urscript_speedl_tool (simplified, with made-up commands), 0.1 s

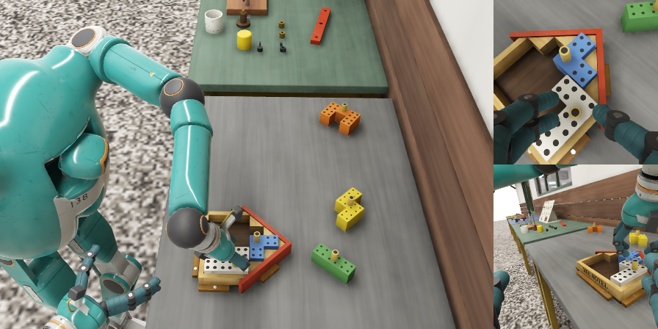R -241 872 578, 51 7 86, 86 6 -51, 126, tips 0 -75 146, 12 74 147, -12 74 147. L -25 930 662, 34 85 40, 66 9 -75, 32, tips 0 25 145, 12 -24 147, -12 -24 147. Base. Camera 1033, 0 71 70, 100 0 0

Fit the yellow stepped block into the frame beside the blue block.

right: speedl(in_tool([0.000, 0.000, 0.000, 0.00, 0.00, 0.00]), a=5)
right: rq_move(0)
right: set_thumb([0.000, 0.000, 0.000])
right: set_index([0.000, 0.000, 0.000])
right: set_middle([0.000, 0.000, 0.000])
left: speedl(in_tool([0.108, 0.004, 0.018, -0.18, 0.03, 0.30]), a=5)
left: rq_move(189)
left: set_thumb([0.000, 0.000, 0.000])
left: set_index([0.000, 0.000, 0.000])
left: set_middle([0.000, 0.000, 0.000])
set_base([0.000, 0.000, 0.00])
